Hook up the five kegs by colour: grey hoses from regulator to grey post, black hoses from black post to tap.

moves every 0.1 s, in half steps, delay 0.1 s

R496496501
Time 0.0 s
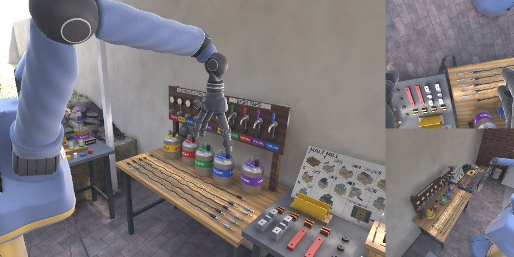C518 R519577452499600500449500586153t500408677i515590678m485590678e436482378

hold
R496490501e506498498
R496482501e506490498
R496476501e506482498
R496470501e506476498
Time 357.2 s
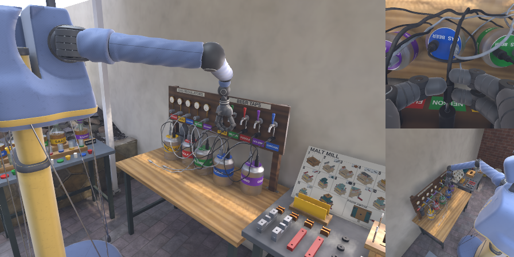C518 R554622617510599507430502571005t500484659i515508662m485514661e517505511

R508496512
R512496517
R516494520t500520487i500481487m500482489
R517496522t500522485i500479486m500480488e500496534
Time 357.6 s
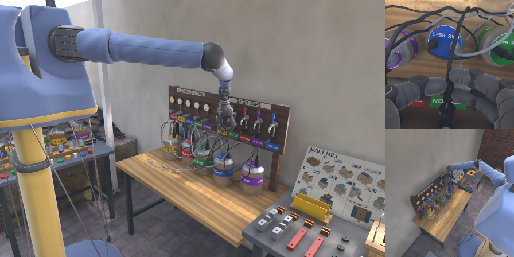C518 R556622619509599507430502571005t500484659i515508662m485514661e517505514

R520496523t500524484i500477485m500479487e498500530
R522496525e497504532
R516496518
hold
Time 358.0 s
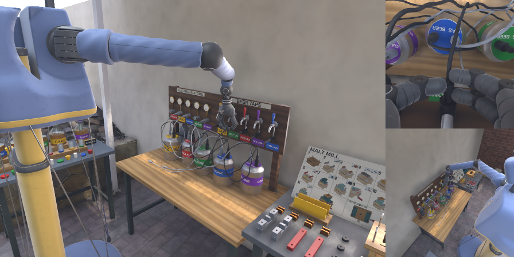C518 R559622621509599507429502571005t500484659i515508662m485514661e517504518

hold
R505498509
R499498502
hold
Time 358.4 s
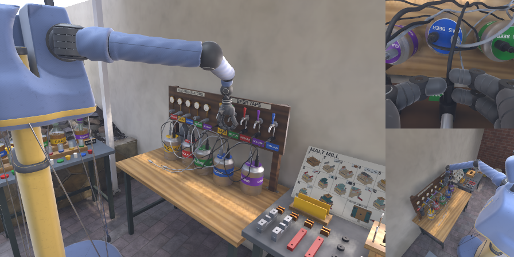C518 R558622622509599507430502571005t500484659i515508662m485514661e516504518

hold
Ri500478486
Rt500517489i500486490m500485491
Rt500504497i500501496m500498496
Rt500494500i500512498m500507498
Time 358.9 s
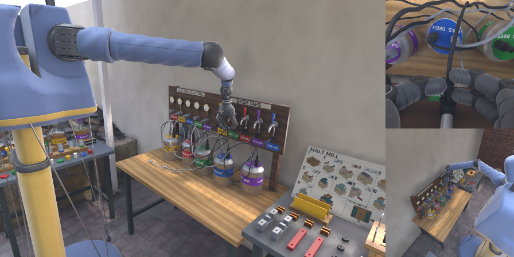C518 R558622621509599507430502571005t500484659i515508661m485514661e517504518

Rt500492501i500514499m500508499
R497496503t500492501i500513499m500508500
Ri500506501m500504501
Rt500499500i500501500
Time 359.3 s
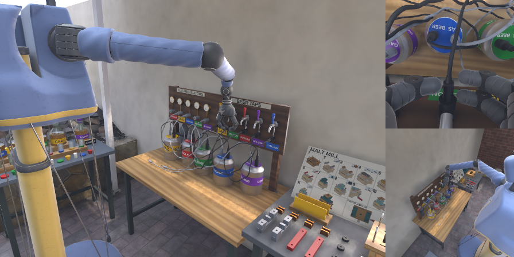C518 R559622622509599507430502571023t500476659i515522660m485521660e517504518

Rt500501500
hold
Ri500499500m500499500
hold
hold
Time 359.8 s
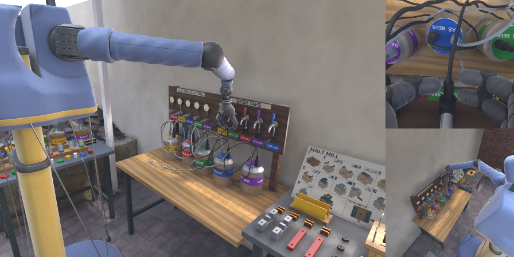C518 R559622622509599507430502571023t500477659i515522660m485522660e517504517

R475480478
R445464456500498500500
R413460455502490499500
R388468467500484500500e498488446
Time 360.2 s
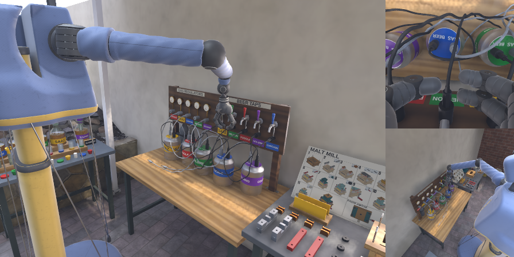C518 R551618616510599508429502570023t500477659i515521660m485521660e517502510

R374482492500476500500e500492473
R369494516501470502500
R368506525499468502500
R369506529501466502500
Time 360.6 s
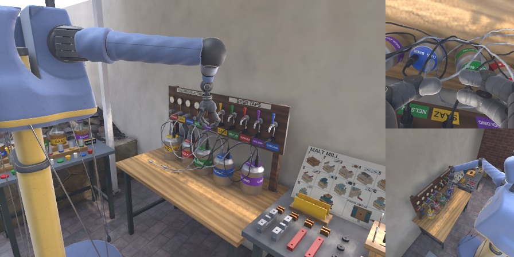C518 R524615615509599510416502555023t500477659i515521660m485521660e517501502

R371520530501466504500e500516527
R376530533501468504500e499518540
R379542536501466502500
R382552540501466502500
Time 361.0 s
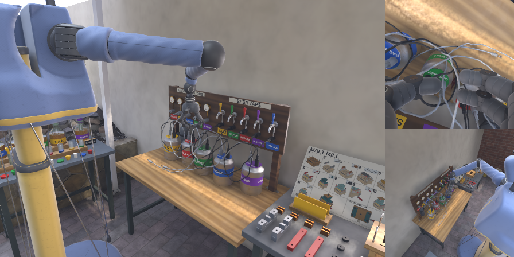C518 R497620622505599513405501532023t500477659i515521660m485521660e517503510

R391558541502468501500
R396566542503468503500
R401568545501468502500e487550567
R401568545502468501500e482548572
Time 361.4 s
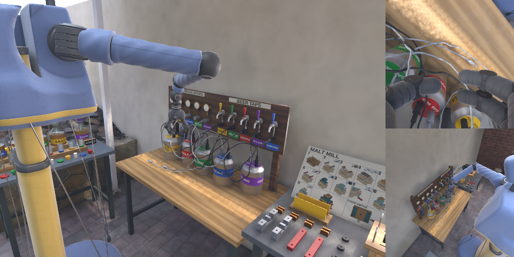C518 R473635631500599514400499507023t500477659i515521660m485521660e515514524

R399568545502470501500e478556567
R401570545502470501500e473556571
R401570545502468501500
R400570543501468502500
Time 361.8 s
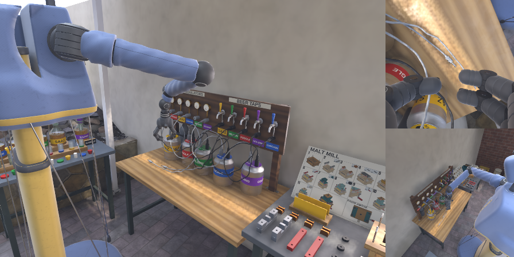C518 R451651642496599515402499483023t500477659i515521660m485521660e510525542

R401570545502470501500
R403570546502470501500
R403572544501468502500e452552575
R408572547502470501500e446548577
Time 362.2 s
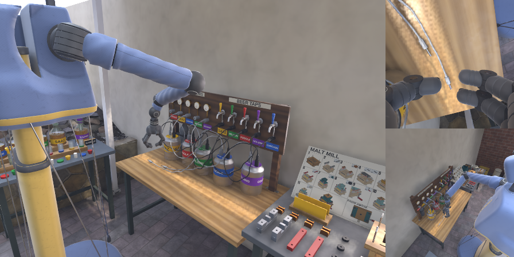C518 R429667652491599513409497459023t500477659i515521660m485521660e500538560

R424580554502472501500
R446588562501474502500
R487584567502482501500
R521578565502492499500
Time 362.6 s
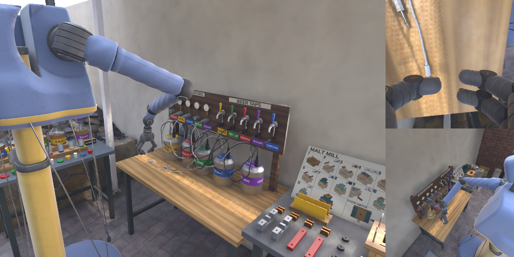C518 R414686664487599511419496441023t500477659i515521660m485521660e487550577

R539560553502498499500
R536542537
R525520520
hold
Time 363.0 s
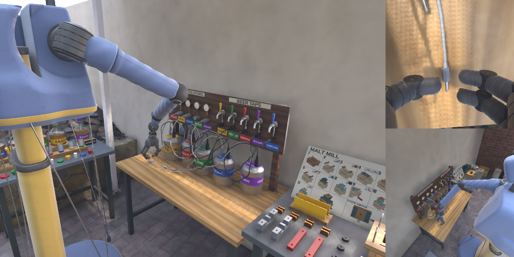C518 R422699675486598511421496439023t500477659i515521660m485521660e479556584

hold
hold
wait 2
R498500501
R500500500
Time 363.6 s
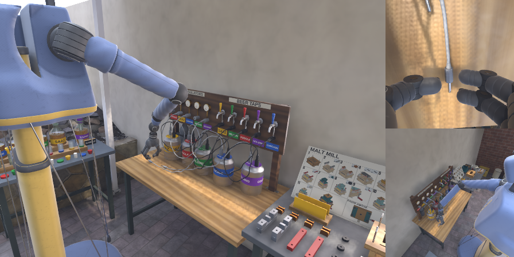C518 R422699675487598512421496439023t500477659i515521660m485521660e478557584

hold
hold
hold
R498522501499492498500e486504515
